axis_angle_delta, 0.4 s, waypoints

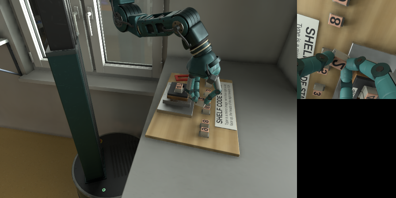R 306 -388 89, -1 1 -100, -71 70 1, 13, tips 0 -30 153, 6 4 151, -6 4 151. Base. Camera 5 -868 463, 22 79 -57, 96 -27 -1

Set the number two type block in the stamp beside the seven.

position: -1.0 8.8 3.3; rotation: 0.18 0.18 0.97 9.0; gripper: 0.0; thumb: 0.0 0.7 -0.1; index: -0.6 -0.3 -0.3; middle: 0.6 -0.3 -0.4
base: 0.0 0.0 0.0
